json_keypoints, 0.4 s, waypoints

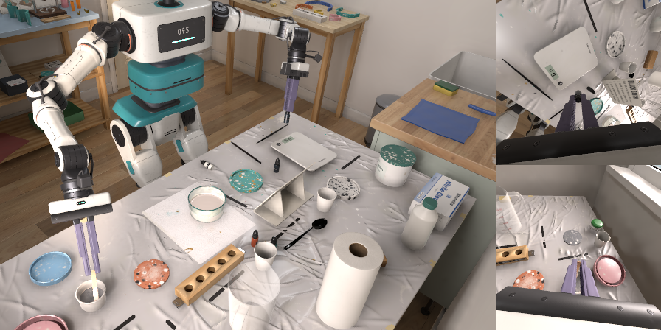R 648 -648 138, 63 -27 -73, -33 -94 6, 9. L 482 225 185, 25 -35 -90, 86 -34 37, 14. Base. Camera 1276 -854 903, -54 60 -60, 70 71 8
{"right": {"points": [571.6, -616.0, 225.1, 652.3, -634.4, 137.0, 643.0, -661.4, 138.7]}, "left": {"points": [451.9, 266.8, 294.0, 496.6, 219.6, 191.8, 467.0, 231.3, 179.2]}, "base": [0.0, 0.0, 0.000]}

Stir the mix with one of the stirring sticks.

{"right": {"points": [538.7, -617.9, 224.8, 619.1, -637.3, 136.8, 610.5, -662.3, 138.4]}, "left": {"points": [451.7, 266.8, 294.1, 494.6, 220.2, 191.1, 468.7, 230.5, 180.0]}}
